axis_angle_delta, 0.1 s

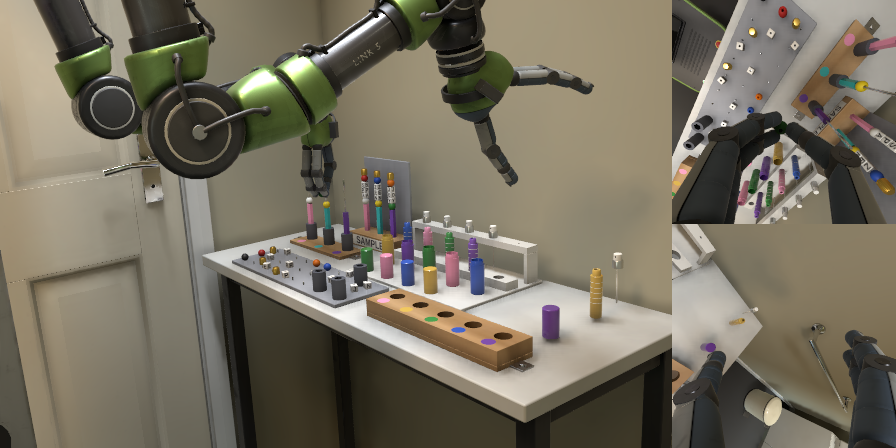R 579 -349 300, 78 -24 -58, 47 -39 79, 126, tips 0 -75 146, 12 74 147, -12 74 147. L 584 200 157, 1 0 -100, 87 49 1, 4, tips 0 10 145, 12 -11 147, -12 -11 147. Base. Camera -174 -952 416, 55 80 -24, 81 -58 -7

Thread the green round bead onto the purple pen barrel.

right position: 0.0 0.0 0.0; index: 0.0 0.0 0.0; middle: 0.0 0.0 0.0
left position: 4.6 1.5 3.2; rotation: -0.33 0.94 0.06 0.4; gripper: 0.0; thumb: 0.0 -0.4 -0.2; index: 0.0 0.3 -0.1; middle: 0.0 0.3 -0.2
base: 0.0 0.0 0.0
